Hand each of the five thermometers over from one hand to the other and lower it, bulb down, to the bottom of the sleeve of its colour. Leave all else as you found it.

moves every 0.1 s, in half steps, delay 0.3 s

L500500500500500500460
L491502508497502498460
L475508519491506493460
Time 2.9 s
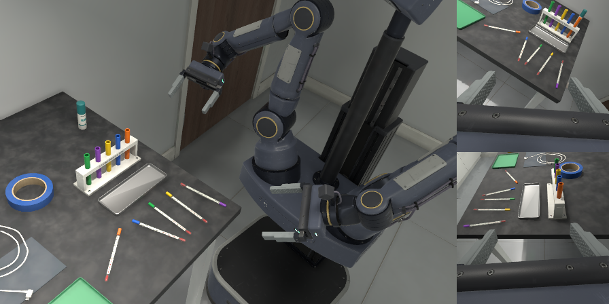C542 R499689505457548424413501549110e574611515 L553685406417549526516478596110e663616420

R502498501 L453518534482512484500
L429526549472520474500
L411532563467526467460
L403538569467530464460
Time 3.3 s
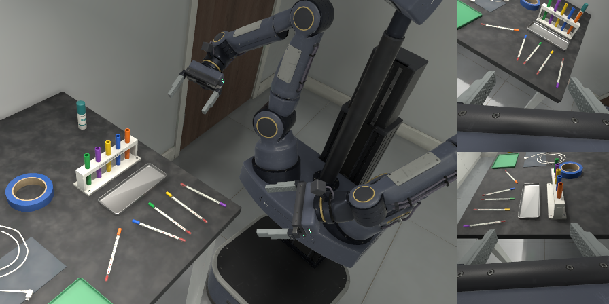C542 R499689505457548424413501549110e573611515 L549686408420554526519482597103e661616419

L406542569469532466460
L406548569470536464462
L421552560474534465500
L438556548480530470500
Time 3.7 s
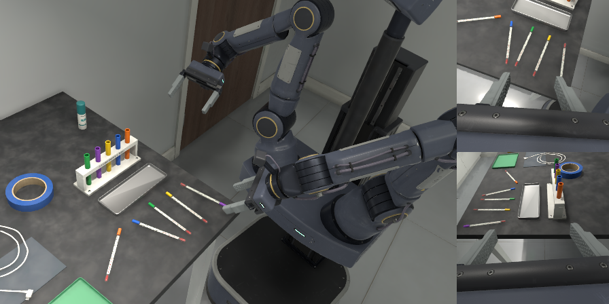C542 R499689505457548424413500549110e574611514 L530694421441577525536497593059e639615413

L459550534488524480500
L477540520495514491500
L491524508498504496500
hold
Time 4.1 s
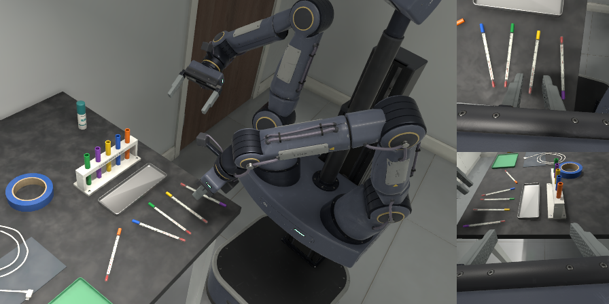C542 R499689505457548424413501549110e574611514 L514705433468592522557500582028e608620420

L502500501
hold
hold
hold
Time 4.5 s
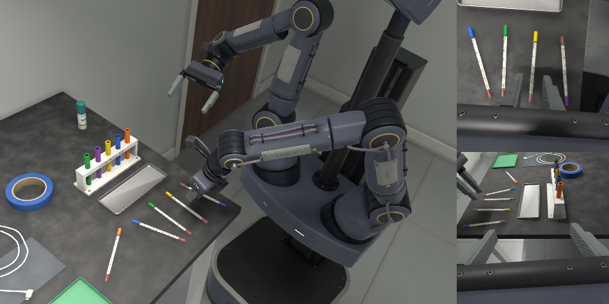C542 R499689505457548424413501549110e574611515 L511710435472594521560500580028e600624421

hold
L506496499
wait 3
L498514503500500500490
L491532508
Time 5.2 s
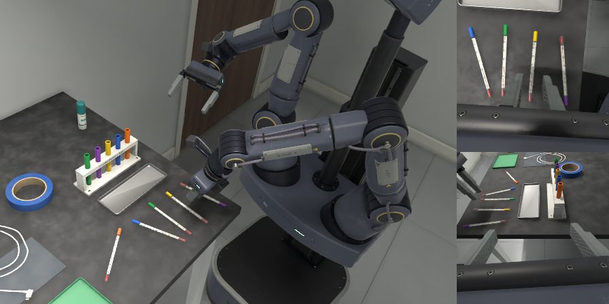C542 R499689505457548424413501549110e574611515 L512709435471593521560500580028e601624421

L487546513
L486550512
L489548511
L491544508
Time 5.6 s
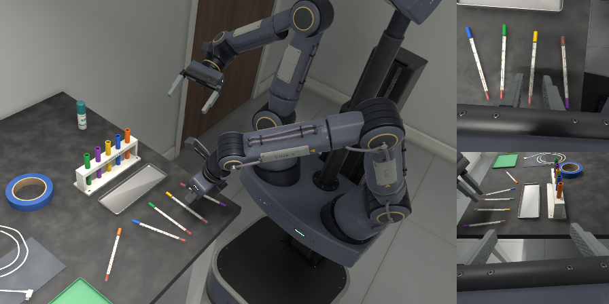C542 R499689505457548424413501549110e574611515 L511713436472593521560500580028e598625421

L495532506
L498520503
L500510503
hold
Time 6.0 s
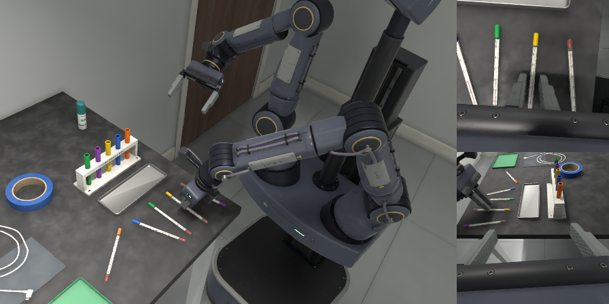C542 R499689505457548424413501549110e574611515 L508723438472594521560500580018e592629422

L503498500
L503498500500500500482
L503498500
hold
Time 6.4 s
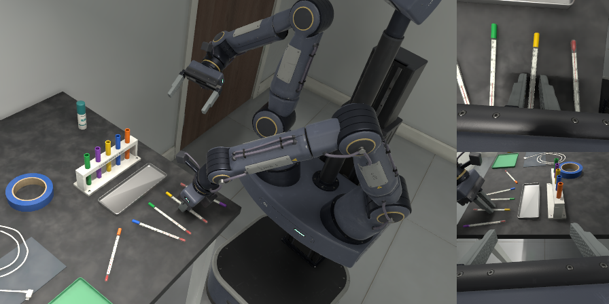C542 R499689505457548424413501549110e574611515 L507726438472593521560500580018e590630422

hold
hold
hold
hold
hold
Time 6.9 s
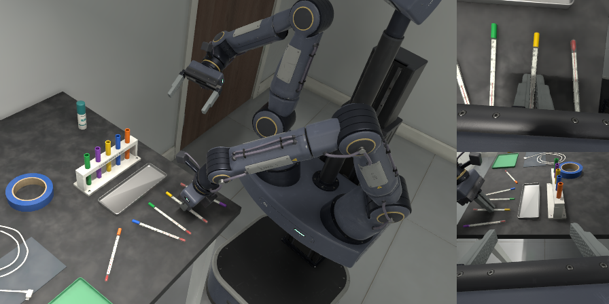C542 R499689505457548424413501549110e574611515 L507726438472594521560500580007e590630422

R495488486506494502460 L503478500
R485474471513484503460 L502456501500502503500
R476462459520472503460 L499432502505506504500
R472454448526460505500 L496418505509512505500
R468450443527450508460 L489408507514518508500
R471448442524446506460 L485408509516522512500
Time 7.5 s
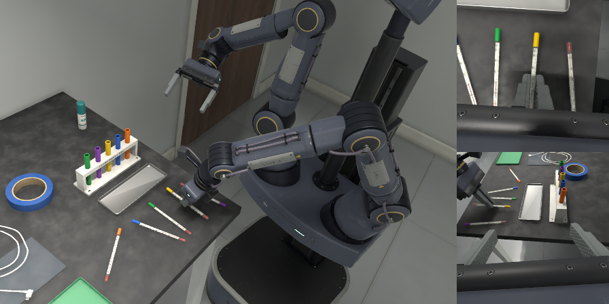C542 R496686501463553424409497542105e575612514 L507720439471593522561500580007e592629422

R473450444519444505460 L480408512517524513500
R474450442514442505500 L479410514519524515500
R474448439509440505500 L473408515521526516500
R475450440505442504500 L473414515519524518500
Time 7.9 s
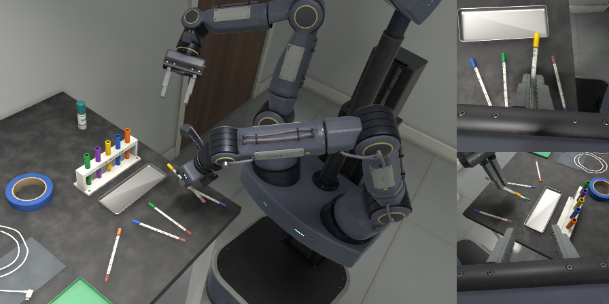C542 R490676489489566426401488505047e571612520 L504701440469588535571497570007e597626418

R476452436500448503500 L471412515518522519500
R481460437496460502500 L471418515517520518500
R494476445497476500500 L476434512513514513500
R505494461497490500500 L484458508508508509500
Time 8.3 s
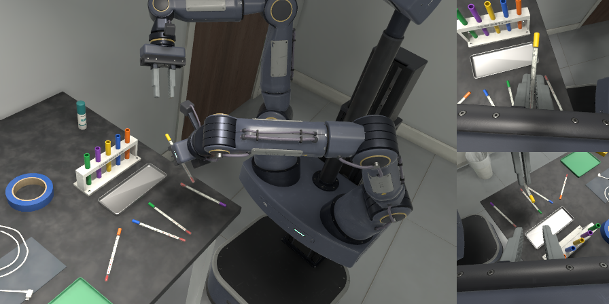C542 R484665476518571432409486461029e553615528 L498682443467578553583498556007e596629413

R509498479 L495478506
L500490503502502501500
hold
hold
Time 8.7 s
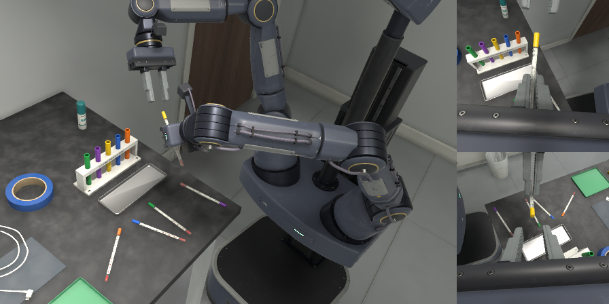C542 R482661465529570435416485447029e540619530 L493670445465571562588501548007e592633411

hold
hold
hold
R504496501
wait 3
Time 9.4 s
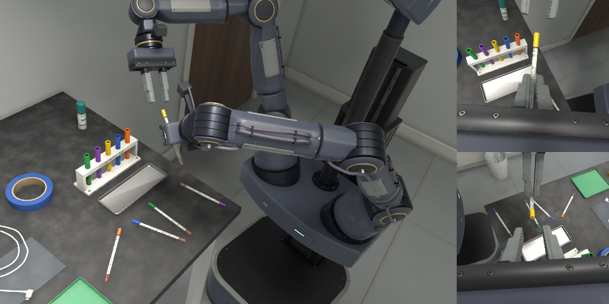C542 R482661465529570434416485448029e540619530 L493670445466570562588501547007e591633411

R509504489
R514508478500500500491
R516510472
R518512471502500501500
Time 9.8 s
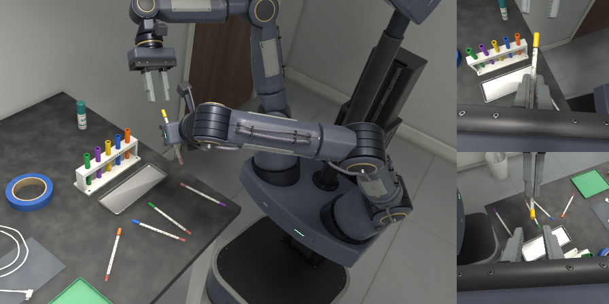C542 R483661465528570434416485448029e540619530 L493670446466571562588501547007e591633411

R519512469
R518512471
R516512477
R513508483
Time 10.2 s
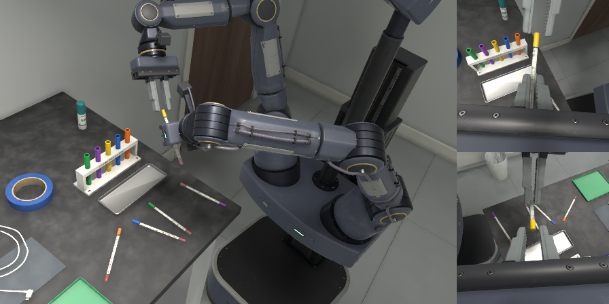C542 R486664459529570435416485448020e540618529 L493670445466571562588501547007e591633411

R509502489
hold
R503498500
R502498501500500500480
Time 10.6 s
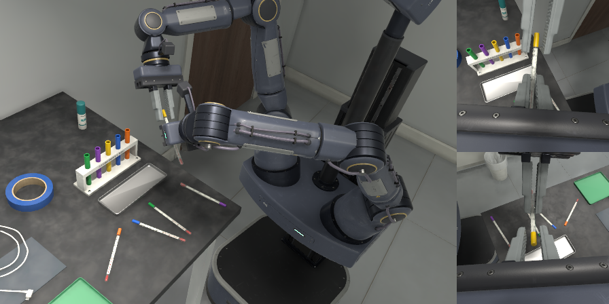C542 R488666454528570435416485448020e541618529 L493670445466571562588501547007e591633411

hold
R503500500
hold
hold
L503498500
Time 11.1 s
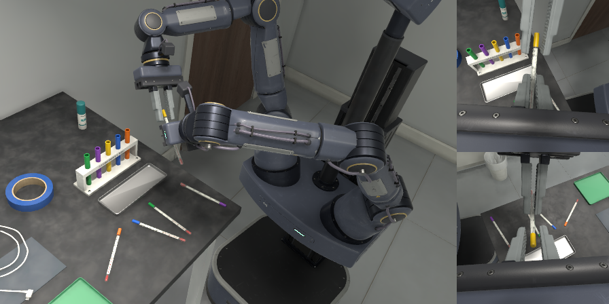C542 R488666454529570435416486448020e541618529 L493670445466571562588501547007e591633411

hold
hold
L503498500500500500515
hold
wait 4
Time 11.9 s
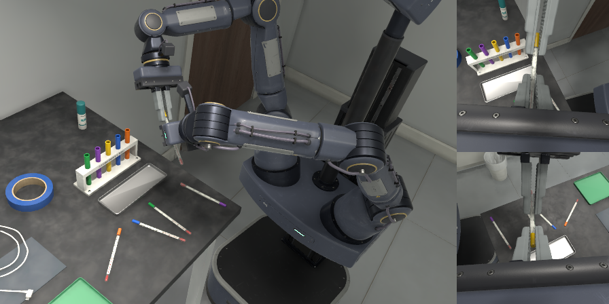C542 R488667454528570435416485448007e541618529 L493670445466571562588501547007e591633411

R499494504500500503500 L505494496502500501506
R493490512501498506500 L510484487
R483486515501494511500 L516480479496504505500
R477486513504488521500 L520482475489510511500
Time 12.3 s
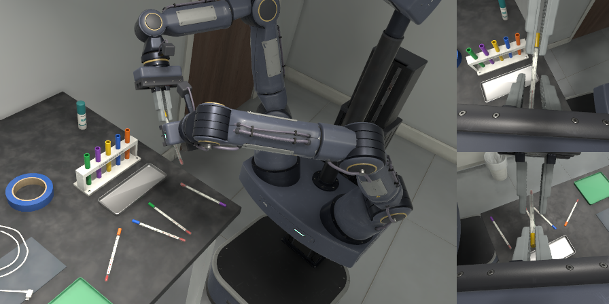C542 R488667454528570435416485448007e541618529 L493670445466570562588501547028e591633411

R474486510505482529500 L521496473481522518500
R472486506509478535500 L522510474474534528500
R471488505510476536500 L520524478467542533500
R472486506510476536500 L519528482463546535500
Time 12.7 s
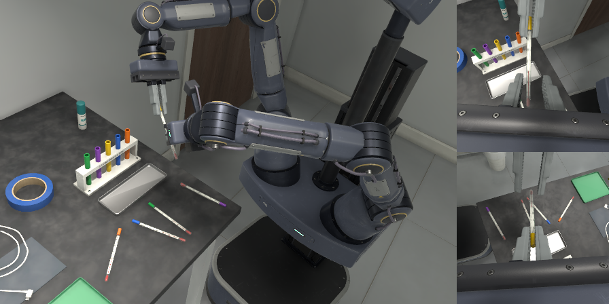C542 R483664457523576439424475440007e539619529 L496667440465572560591511539028e595631409

R472486506510476533500 L519530482463546535500
R472486506510476533500 L519532482464548533500
R471486505513474533500 L516532482463550532500
R471486505514474534500 L515532484461550531500
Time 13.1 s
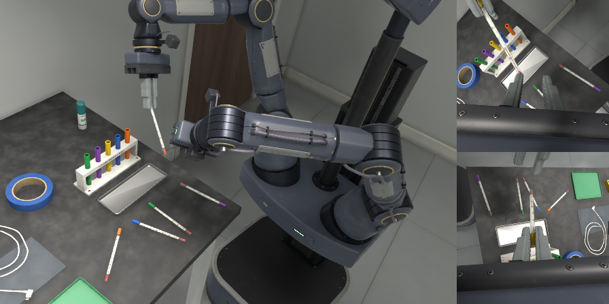C542 R477661458514584447441463428007e537619528 L499672436465578553593537507028e598630408

R471486505516474532500e480510497 L517532485461550528500
R471486505514472531500 L517534485462552526500
R469488507516474528500 L515532487463552525500
R471488505518472529500 L515532487463552522500
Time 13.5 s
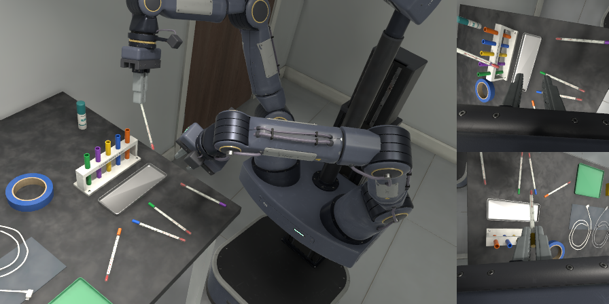C542 R470659459502590456467459415007e534620527 L502679433464583543576552462028e602629406

R471488505519472528500 L515532484463552522500
R468486506519472528500 L514534485461554521500
R468488506520472526500 L514534485461556518500
R468490506520472526500 L513534487462556516500e501506486
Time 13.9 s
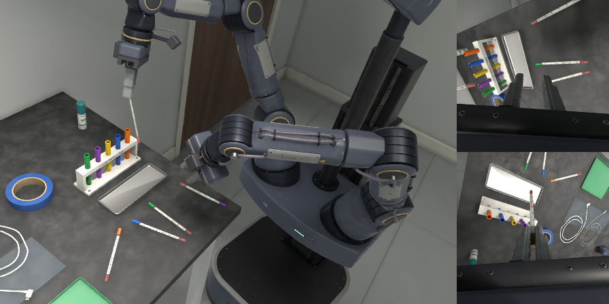C542 R463656460490594467494466406007e530622525 L505687430464587533545547424028e604628404

R468496506522472524500 L513534487463556515500
R469502504524472524500 L510536487462556513500
R475512506522476520500 L506536489460558512500
R485520503516482515500 L503536492461558511500
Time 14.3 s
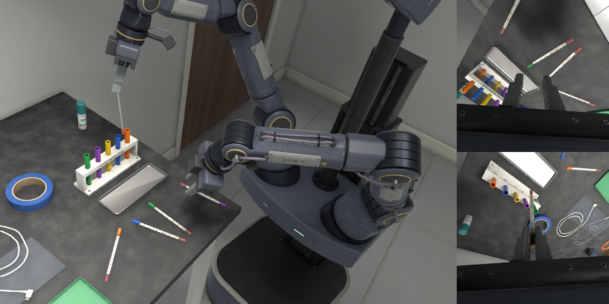C542 R456655461478595478519482404007e526624522 L508695427464591523503525403028e605628402

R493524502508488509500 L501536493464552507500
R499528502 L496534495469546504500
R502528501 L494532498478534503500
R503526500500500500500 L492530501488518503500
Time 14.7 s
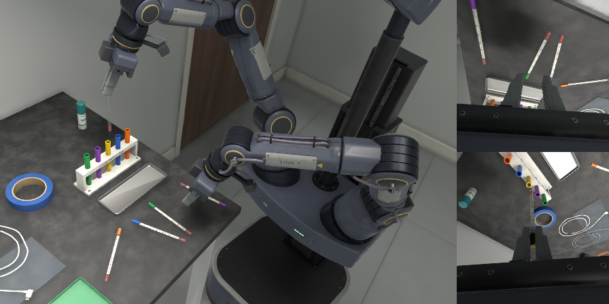C542 R450658462468594487536499407007e525624521 L508703424464593512461496408028e604630401

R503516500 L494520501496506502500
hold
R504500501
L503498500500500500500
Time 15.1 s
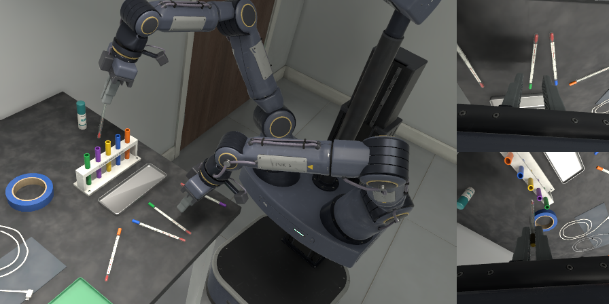C542 R450664462468594487537500407007e526624522 L506710424464593506443483420028e600632401

hold
R503498500501500498500
R501496498502500497500
R503498500506500489500
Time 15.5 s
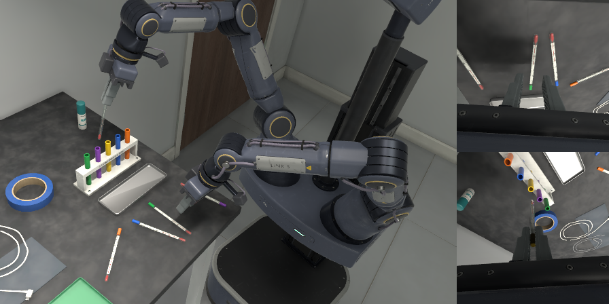C542 R450665462468594487537500407007e526624522 L506710424464593506442483420028e600632401

R504500501509500479500
R504500501508500476500
R504500501506500482500
R506500499505500491500
